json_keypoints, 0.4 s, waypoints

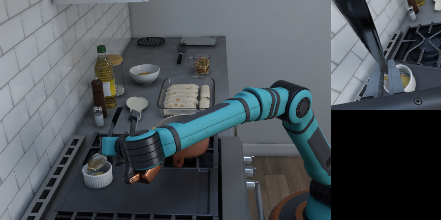R 844 444 193, 62 -71 -34, -78 -55 -29, 9. Camera 532 1488 811, 12 -89 -44, -99 -10 -5
{"arm": {"points": [769.4, 528.9, 233.1, 855.6, 452.2, 197.2, 832.6, 435.9, 188.7]}}

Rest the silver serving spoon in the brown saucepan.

{"arm": {"points": [774.1, 502.9, 265.3, 843.1, 421.3, 209.8, 826.5, 417.3, 198.8]}}
